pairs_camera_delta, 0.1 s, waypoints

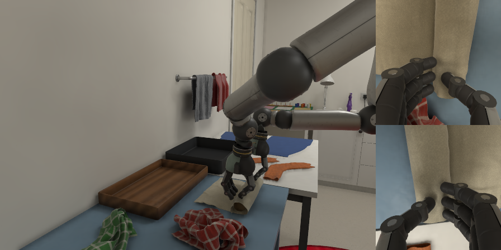R 254 199 1034, -15 98 10, -89 -18 41, 8, tips 0 -14 145, 23 12 146, 0 12 147, -23 12 147. L 166 228 879, -3 94 35, 89 18 -41, 7, tips 0 13 145, 23 -12 147, 0 -12 147, -23 -13 147. Camera 448, 0 -98 -19

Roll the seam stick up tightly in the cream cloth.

R: position x=-1 y=+1 z=+0 rotation rx=+0.1 ry=+0.0 rz=-0.3 grip=+1 thumb thumb_x=+0 thumb_y=-1 thumb_z=+0 index index_x=+0 index_y=+0 index_z=+0 middle middle_x=+0 middle_y=+0 middle_z=+0 ring ring_x=+0 ring_y=+1 ring_z=+1 | L: position x=+0 y=+2 z=+0 rotation rx=-0.3 ry=-0.3 rz=-0.5 grip=+1 thumb thumb_x=+0 thumb_y=+1 thumb_z=+0 index index_x=+0 index_y=+0 index_z=+0 middle middle_x=+0 middle_y=-1 middle_z=+1 ring ring_x=+0 ring_y=+0 ring_z=+0
